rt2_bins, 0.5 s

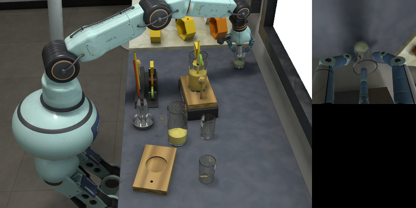R 683 273 88, 17 25 -95, 20 94 28, 45, tips 0 -30 145, 27 15 145, -26 15 145. Base. Camera 306 -1176 997, 0 78 -63, 100 -3 -4

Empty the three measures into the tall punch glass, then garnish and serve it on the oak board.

0 114 59 158 107 129 141 201 128 128 128 128 128 128 128 128 128 128 128 128
